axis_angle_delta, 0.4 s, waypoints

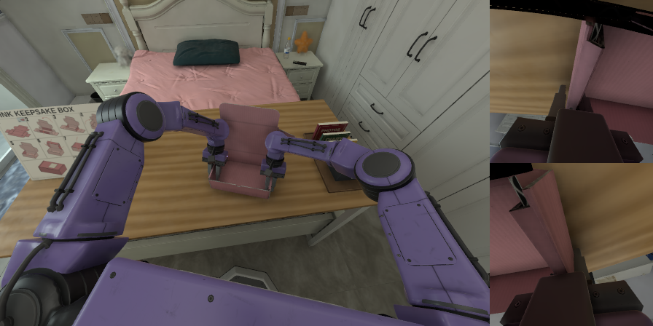R 497 -25 23, -35 0 -94, -3 -100 1, 13. L 503 220 34, -40 6 -91, -6 -100 -4, 23. Base. Head 10 53. Camera 123 14 681, 59 11 -80, 18 -98 0

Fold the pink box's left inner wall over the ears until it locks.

right position: -0.1 -0.1 -0.1; rotation: -0.83 0.48 -0.29 0.7; gripper: 0.0
left position: -0.3 0.3 0.0; rotation: 0.90 0.43 0.07 0.7; gripper: 2.2
base: 0.0 0.0 0.0
head: 0.1 0.0
